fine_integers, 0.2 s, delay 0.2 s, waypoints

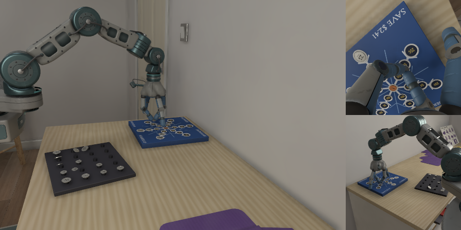R 680 -39 56, 0 -1 -100, 100 9 0, 1, tips 0 -9 157, 98 0 155, 0 12 158, -98 0 156. Base. Camera 321 -1077 403, 38 88 -29, 92 -39 3
67968,-3902,5581,21224,23124,-82,150,0,-856,15713,9833,0,15508,0,1193,15800,-9806,0,15559,0,0,0

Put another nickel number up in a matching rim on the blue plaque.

67984,-3846,5075,21215,23124,-66,0,0,18,15311,9793,0,15527,0,-152,15034,-9768,0,15577,14,0,0
